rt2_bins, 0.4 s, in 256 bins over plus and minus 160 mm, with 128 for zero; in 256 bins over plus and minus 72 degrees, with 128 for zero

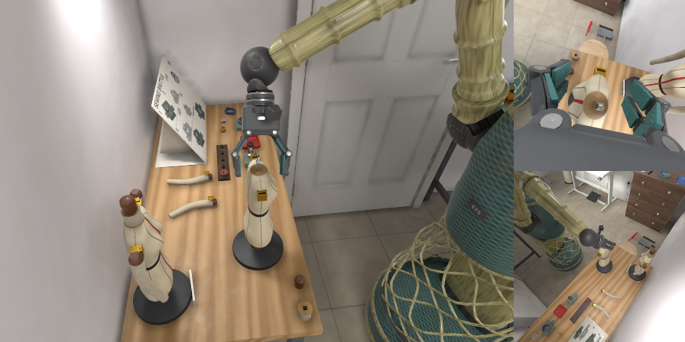R 794 -106 1109, 15 60 -79, 98 -19 5, 92. Base. Camera 953 426 1614, -20 -71 -67, -96 27 0

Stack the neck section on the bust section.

0 140 191 151 145 118 112 68 128 128 128
